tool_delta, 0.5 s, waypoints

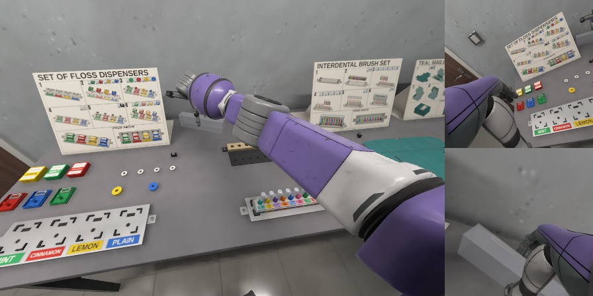R -99 390 591, 0 100 1, 22 0 98, 56, tips 15 11 125, 21 83 126, 4 83 125, -13 83 121. L -439 119 6, 0 100 0, 43 0 -90, 96, tips 15 12 123, 21 -106 124, 4 -106 125, -13 -107 122. Base. Head -25 45. Camera 442, 0 70 71, 100 0 0

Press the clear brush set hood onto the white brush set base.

R500500500500500500489t500505500i500495500m500494500r500494500 B500500500 E500500
